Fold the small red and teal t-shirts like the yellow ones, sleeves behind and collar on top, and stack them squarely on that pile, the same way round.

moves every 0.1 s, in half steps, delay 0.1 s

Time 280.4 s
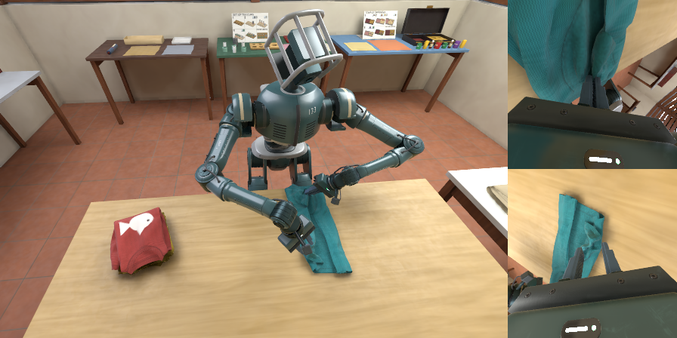C545 R546689346545589504427539444033e462648389 L560704420438575522425435513003e661652440

R500514500519520482500
R500514500519518482500
R500516500519518482500
R500518500519518482500
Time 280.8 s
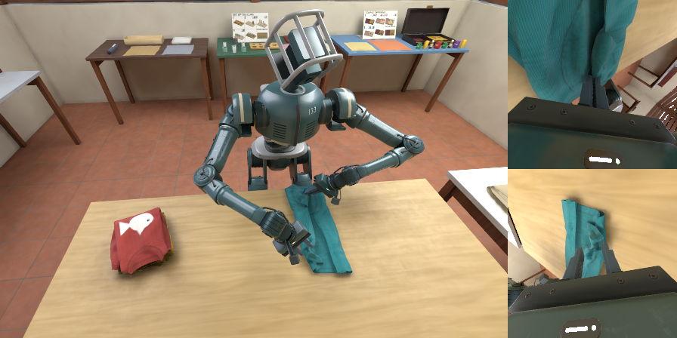C545 R546692346558581509427557462033e460653392 L560704420438575522425435513003e661652440

R503518499519518482500
R503518499519520482500
R500518500519520482500
R500518500518516483500
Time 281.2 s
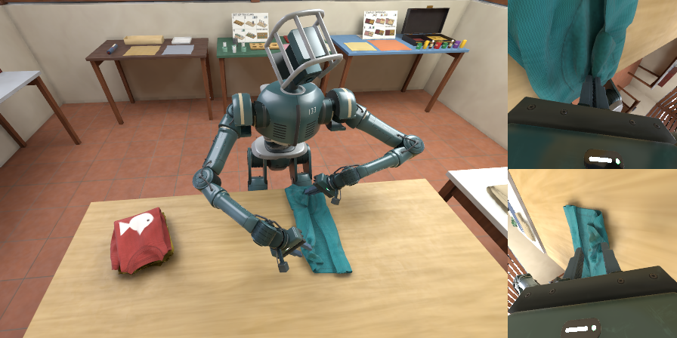C545 R546696346571570511432571482033e457659395 L560704420438575522425435513003e661652440

R500512500512510489500
hold
hold
hold
R511508502500500500503
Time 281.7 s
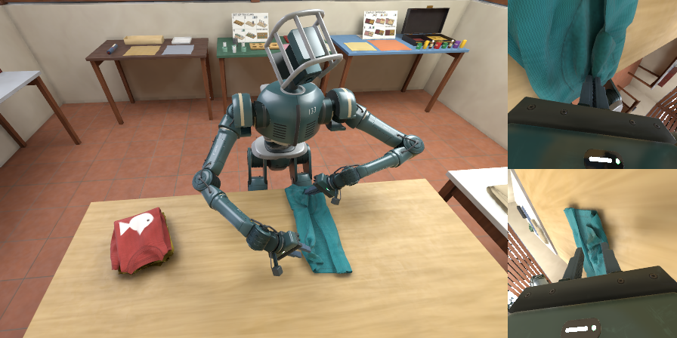C545 R546698346576564511436577491033e456663397 L560704420438576522425435513003e661652440

R519516503
R522520503
R521518504
R518516505
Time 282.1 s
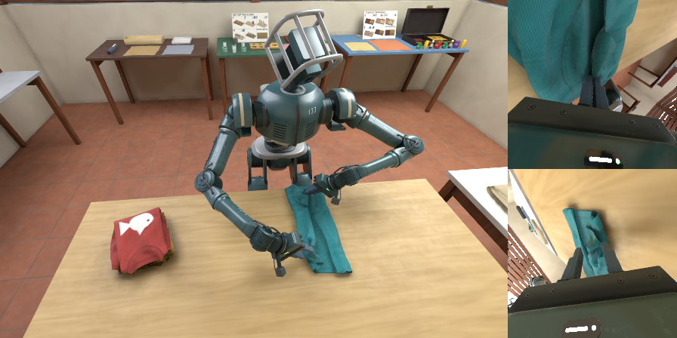C545 R550701347576564511436577491036e459665397 L560704420438576522425435513003e661652440

R515514503500500500503
R511510502
R506506502
R503502499
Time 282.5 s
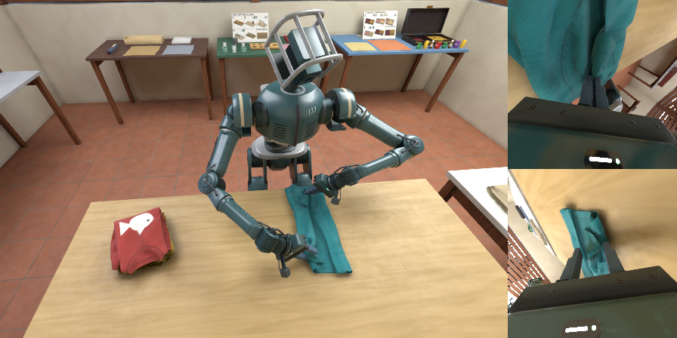C545 R553704347576564511436577491039e461666396 L560704420438575522425435513003e661652440

hold
hold
R500498500498500499493
hold
